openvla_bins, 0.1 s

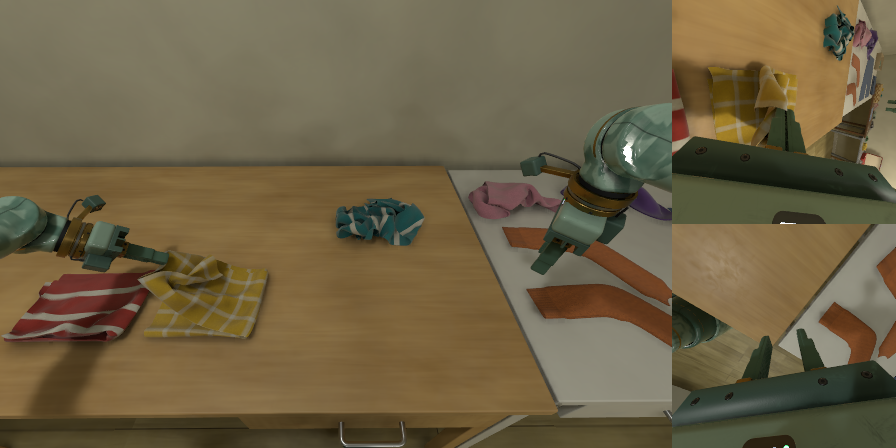R 341 55 479, 0 70 71, 65 -54 53, 36. L -356 69 595, 70 32 64, 71 -32 -63, 1. Base. Head 0 45. Camera 1409, 0 -71 -71

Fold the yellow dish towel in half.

128 128 128 128 128 128 82 128 128 128 128 128 128 0 128 128 128 128 128
